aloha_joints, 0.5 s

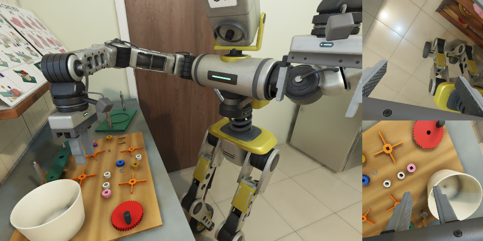R joints 106 18 -102 68 -73 84 -91, 550 -80 172, 6 7 -100, 66 74 10, 34. L joints 28 120 19 134 -36 101 -133, 195 281 309, 0 0 -100, 0 -100 0, 110. Torso joints 388. Base. Camera 613 359 441, -59 -67 -44, -74 67 -3
[0.488, 2.097, 0.324, 2.336, -0.626, 1.759, -2.328, 1.00, 1.847, 0.316, -1.782, 1.178, -1.279, 1.463, -1.580, 0.31, 0.388, 0.000, 0.000, 0.000]

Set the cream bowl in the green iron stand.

[0.487, 2.099, 0.325, 2.334, -0.624, 1.761, -2.328, 1.00, 1.763, 0.301, -1.850, 1.008, -1.300, 1.353, -1.514, 0.31, 0.388, 0.000, 0.000, 0.000]
